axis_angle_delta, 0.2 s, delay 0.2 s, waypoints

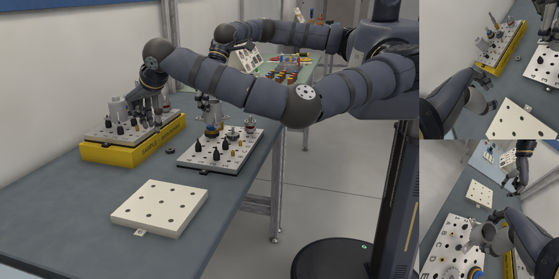R 556 107 186, -1 0 -100, 51 86 0, 49, tips 15 15 124, 25 79 125, 7 78 125, -10 42 56, -22 42 51. L 690 301 191, 0 0 -100, -70 71 0, 31, tips 15 -23 124, 24 -69 125, 6 -70 125, -10 -40 66, -22 -39 59. Base. Camera 425 1098 504, 13 -91 -40, -99 -12 -4

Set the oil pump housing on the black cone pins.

right position: 0.6 1.1 -4.9; rotation: 0.04 -0.29 0.96 2.2; gripper: 3.4; thumb: 0.2 2.9 -0.7; index: -0.2 -1.6 -0.2; middle: 0.0 -1.5 -0.4; ring: 0.0 -0.1 0.1; little: 0.0 0.0 0.0
left position: -0.1 -0.1 0.1; thumb: 0.0 0.0 0.0; middle: 0.0 0.0 0.0; ring: 0.0 0.0 -0.1; little: 0.0 0.0 0.0
base: 0.0 0.0 0.0
